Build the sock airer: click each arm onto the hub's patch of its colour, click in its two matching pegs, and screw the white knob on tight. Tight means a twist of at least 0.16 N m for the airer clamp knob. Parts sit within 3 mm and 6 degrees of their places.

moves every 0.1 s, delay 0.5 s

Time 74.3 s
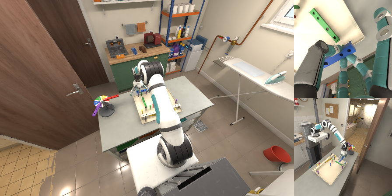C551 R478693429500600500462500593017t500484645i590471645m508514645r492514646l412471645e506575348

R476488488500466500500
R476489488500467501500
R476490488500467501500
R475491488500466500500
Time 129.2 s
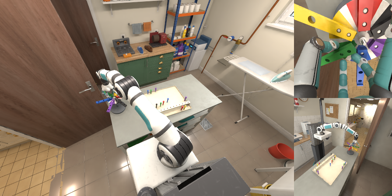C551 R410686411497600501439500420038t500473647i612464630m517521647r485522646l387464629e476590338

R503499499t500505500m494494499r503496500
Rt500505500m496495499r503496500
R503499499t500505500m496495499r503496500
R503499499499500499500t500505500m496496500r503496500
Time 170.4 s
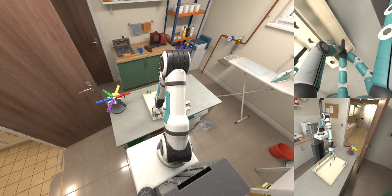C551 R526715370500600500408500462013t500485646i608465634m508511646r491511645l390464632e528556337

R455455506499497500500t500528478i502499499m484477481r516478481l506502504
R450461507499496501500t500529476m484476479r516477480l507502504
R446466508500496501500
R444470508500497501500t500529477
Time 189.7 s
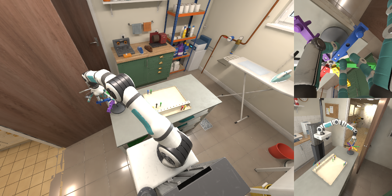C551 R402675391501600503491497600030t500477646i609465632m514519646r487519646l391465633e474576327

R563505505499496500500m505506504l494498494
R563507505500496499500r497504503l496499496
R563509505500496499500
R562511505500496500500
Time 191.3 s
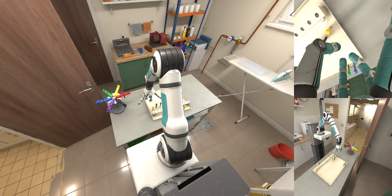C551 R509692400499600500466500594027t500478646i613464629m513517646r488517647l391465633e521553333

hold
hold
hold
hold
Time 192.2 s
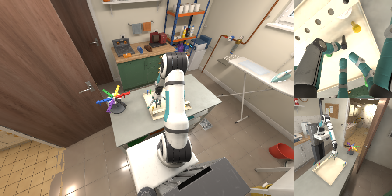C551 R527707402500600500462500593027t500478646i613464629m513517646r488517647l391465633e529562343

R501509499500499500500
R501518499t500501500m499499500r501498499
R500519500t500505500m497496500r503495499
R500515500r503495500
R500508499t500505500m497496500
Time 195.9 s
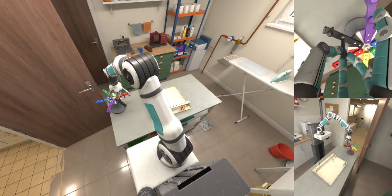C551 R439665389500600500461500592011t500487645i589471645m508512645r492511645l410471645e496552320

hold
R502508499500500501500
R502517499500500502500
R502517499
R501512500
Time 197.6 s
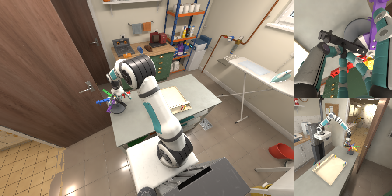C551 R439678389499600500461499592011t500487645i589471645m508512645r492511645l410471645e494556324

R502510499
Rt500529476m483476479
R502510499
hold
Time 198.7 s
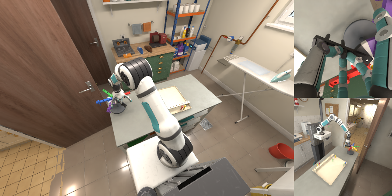C551 R439686390498600501461498592011t500487644i589471645m508511645r492511645l410471645e490560328

R503488499500501500500t500494500i508497496m504506500r495506500l492498496
R508479499500503500500t500493502i513496492m505507501r495507501l487496492
R525475500500510500500i513496492m504505502l483494489
R543477502500517500500t500499501i518494487m500500501r500501501l483494487
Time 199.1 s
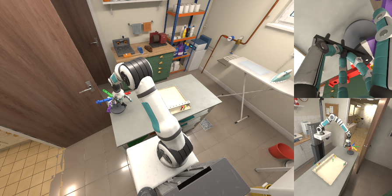C551 R439685389498600500461499592015t500484645i589471645m509513646r491512645l410471645e491559327

R556483503500523500500t500502499i513496490m499498499
R562491503499526500500t500509496i505499496m494492496r505493497l498499498
R564498503499527500500t500500501i503499497m499499500r500499500l497499497
R564503503499527499500t500503499i501500500m498497499r502497498l499500500
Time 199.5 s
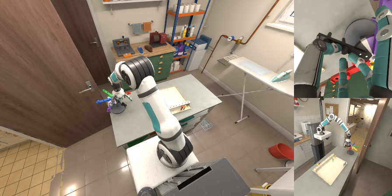C551 R441681389499600500463499593026t500479645i595469642m513517645r488517645l405469642e493557325

R564506502500527499500t500496503i503499498m502503502r498502502l497499498
R564508502500527499500
R564510502500527499500
R564512503500527499500
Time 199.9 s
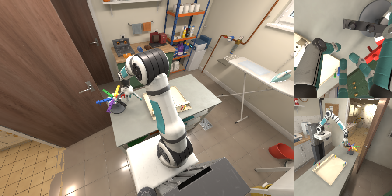C551 R463674390498600500495500600025t500480645i610464631m512517645r488517646l389464631e505548321

R563514503500527500500
R563514503499526500500
R562515502500526499500
R562516502500526499500
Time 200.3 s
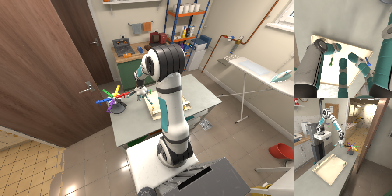C551 R490677391499600500535500593025t500480646i613463629m512517646r488516646l388463630e516545320

R562516502500526499500
R562517503500526499500
R561517503500526499500
R561518502500526499500
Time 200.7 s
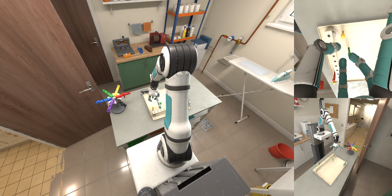C551 R517683393498600500570501572027t500479647i612464630m513517646r487517647l387463629e526545324

R561517502500526499500
R561517502500526499500
R561517503500526499500
R560517502500526499500
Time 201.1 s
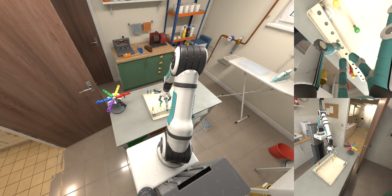C551 R544690394499600500592501539027t500479647i612464630m513517646r487517647l387463629e538549329

R556516502500524499500
R550515502500521499500
R537510501500516499500
R524506500501511499500
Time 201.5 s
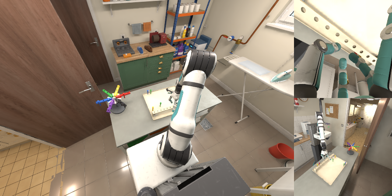C551 R571698395499600500600501499027t500479647i612464630m513517646r487517647l387463629e551556334

R511502500501505499500
hold
R499499499500500499500
hold
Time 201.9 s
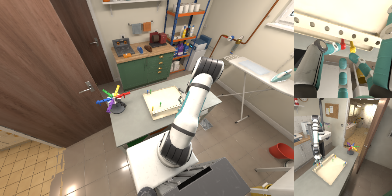C551 R596706396499600499593501463027t500479647i612464630m513517646r487517647l387463629e564566338

hold
hold
hold
R499498498
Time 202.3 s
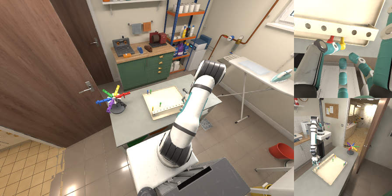C551 R602708397499600500589500454027t500479647i612464630m513517646r487517647l387463629e568569338

R498498498
hold
R498499498
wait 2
R500508499
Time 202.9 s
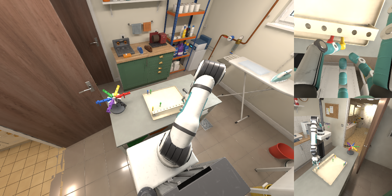C551 R602707397500600500589500454027t500479647i612464630m513517646r487517647l387463629e568569338

R500516499t500502500m500499500r501499500
R500517498t500506500m498497500r503496500
R499514499
R499507499m497497501r503496500
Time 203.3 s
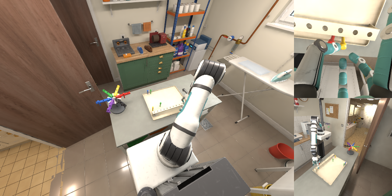C551 R602707396500600500589500454027t500479647i612464630m513517646r487517647l387463629e567568338

Rm499498500r501499499
R500499498t500505497m498497498r503496498l501501501
Rt500510495i497501503m495494496r505493496l505502504
Rt500508496i493502506m496495497r504494497l506502505
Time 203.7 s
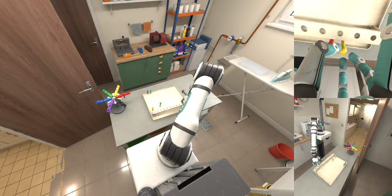C551 R602714396500600500589500454022t500482647i612464630m512516646r489515647l387463629e569572340

R499497499t500509495i492502506m496494496r505493496l506502505
R499488499t500517490m492488492r509487491l506502505
R499477499t500525483i495502504m487481486r514481485l506502505
R498463499t500525482i494502504m487481485r514481484l506502504
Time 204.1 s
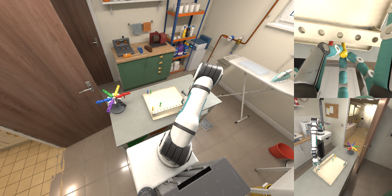C551 R602715396500600500589500454015t500486646i612464630m510514646r491513646l388464630e569573341

R494452500t500525482i494502504m486481485r514480484l506502504
R484444501500499500500t500526480i494502504m485480483r515479482l506502504
R473442503500498500500t500529477i494502504m484478481r516477480l507502504
R462447505500497500500t500530475i494502503m483476479r517476478l507502504
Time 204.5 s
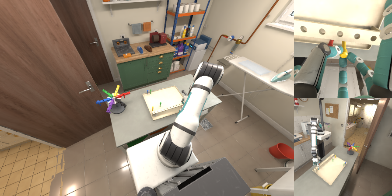C551 R602712396500600500589500454013t500487646i604466637m509513646r491512646l395466636e569572340

R452455507499496501500i497501502
R444466508499495501500i498501501l504502502
R440474509500495500500i498501501l503501501
R437481509500495500500i499501500r518475478l503501501
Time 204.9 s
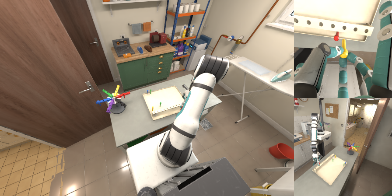C551 R597691397500600500589500455012t500488645i597468641m509513645r492512646l402468641e563560333

R436484510500494501500t500529476i499500500
R435488510500494501500i498500501
R435490510500495501500
R435493509500495501500
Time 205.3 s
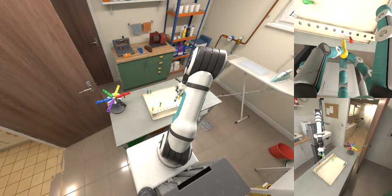C551 R575673401500600500592500461012t500489645i593470644m509513645r492512645l409470644e550549326

R435494509500494501500
R435495510500494501500
R435496510500495501500
R435497510500495501500
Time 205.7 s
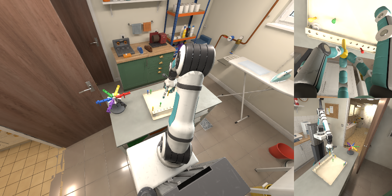C551 R547667406501600500595499469012t500489645i591470644m509513645r492512645l411471645e538545323

R435498510500494500500
R435499510501494500500
R435499510501495501500
R436499510500495501500
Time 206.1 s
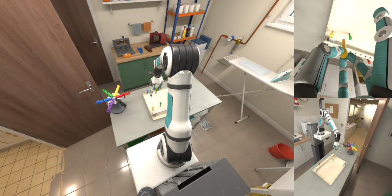C551 R518665411500600500597500477012t500489645i590471645m509513645r492512645l411471645e528546325

R436500510500495501500
R436500510500494501500
R436499510500494501500
R435500510500495501500t500529477r518475477
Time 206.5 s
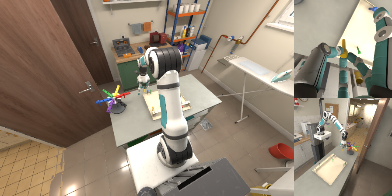C551 R490665415501600500599499485012t500489645i590471645m509513645r492512645l411471645e517551329

R437500510501495501500
R443500509501495501500
R450499508500495501500
R461499507500496501500
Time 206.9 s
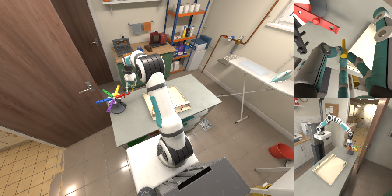C551 R461665420501600499600499494012t500489645i590471645m509513645r492512645l411471645e504560335

R472499505
R485498502501499501500
hold
hold
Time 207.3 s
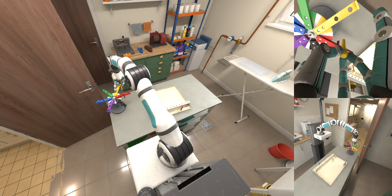C551 R434665424501600499600499501012t500488645i590471645m509513645r492512645l411471645e490576341

hold
hold
hold
hold
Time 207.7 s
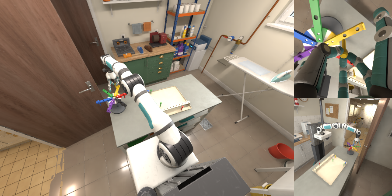C551 R423665426500600500600500505012t500488645i590471645m509513645r492512645l411471645e483591344

R504499500
Rr518475476
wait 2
R499508501
R496516503501500500500
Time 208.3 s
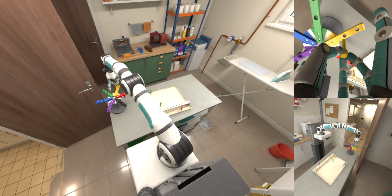C551 R423665426500600500600500504012t500488645i590471645m509513645r492512645l411471645e483591344

R497518502
R500512500
R502506499
hold
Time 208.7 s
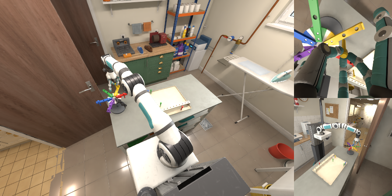C551 R424665427500600500600500504012t500488645i590471645m509513645r492512645l411471645e483591344

hold
hold
R502507499
R502516499
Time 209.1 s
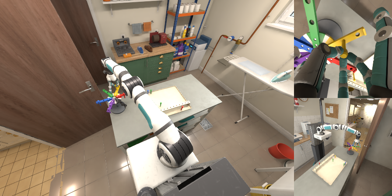C551 R422672428500600501600500504012t500488645i590471645m509513645r492512645l411471645e482596345

R502522499t501528478m482477479r519475475
R501522499
R501520499
R502516499
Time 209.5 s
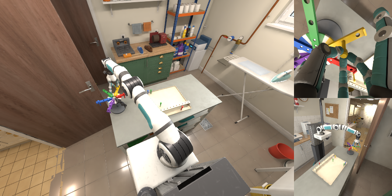C551 R422673428500600501600500504012t500488645i590471645m509513645r492512645l411471645e482597345

R502512498
R502510498
R502511498
Rt500530475m483477480r516476480
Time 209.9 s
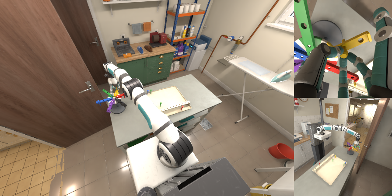C551 R422683428500600501600500504012t500488645i590471645m509513645r492512645l411471645e481600346

hold
hold
R502507498t500517489m491487491r509487491
R502503498t500500501m500499500r500499500
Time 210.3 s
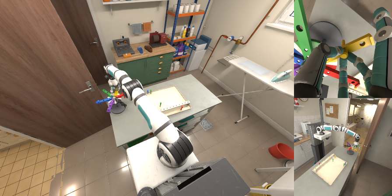C551 R421686429500600501600500504011t500488645i590471645m509513645r493511645l411471645e481603347

R502501499t500499500m501500500r500500499
R502499499r500500499
R502498499t500500499m500500499r500500499
R502495499t500499500
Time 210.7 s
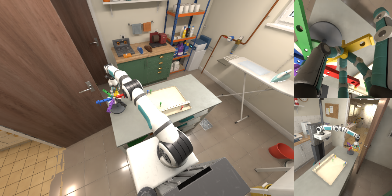C551 R421685429500600501600500504011t500489645i590471645m509513645r492511645l411471645e480603347

R503487499t500495500i502500499m503504500r498503500l498499499
R506478500t500491500i512496493m504506501r496506501l489496494
R521473504500499500500i516495490l484495491
R537475509500498500500t500497501i516495489m501501501r498502501l484495490
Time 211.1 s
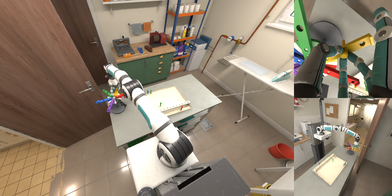C551 R422685428500600501600500504016t500486646i590471645m510514646r491513645l411471645e481603347

R550485514500497500500i511496491l487496490
R558499516500496500500i509497493l491497493
R560511516499496500500m499498500l494498495
R558517516499496500500i504499497m499499500
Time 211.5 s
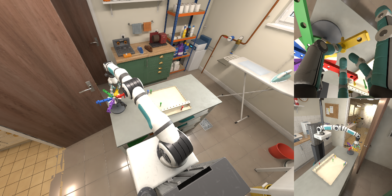C551 R424679429500600501600500505026t500480646i595469642m513518646r489517645l405469642e482599346

R556522516500497500500l499500499
R556524516501497500500
R556526516500497499500
R555527515500497499500l498499497
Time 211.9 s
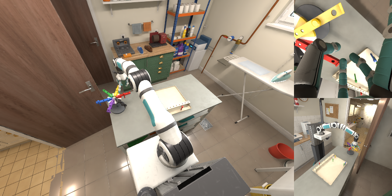C551 R445675435500600501600500510028t500478647i610464631m513518646r488518646l390464631e491587348

R554527515500496500500
R554527515500497500500
R550527514500497500500
R542527512l496499496
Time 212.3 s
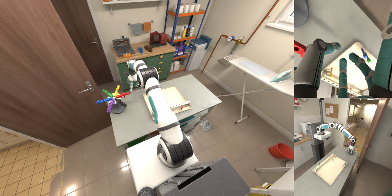C551 R470686442500600500599500515027t500479647i613463629m513518646r488518646l389464631e502585352

R528522508501498500500
R516517503
R507508500
hold
